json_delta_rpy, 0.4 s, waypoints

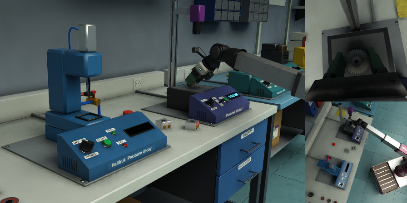R 676 -811 127, 55 -41 -73, -60 -80 0, 55. Camera 860 715 395, 0 -97 -24, -100 0 2

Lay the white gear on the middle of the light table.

{"arm": {"position": {"x": -0.1, "y": -0.1, "z": -6.5}, "grip": 0.49}}
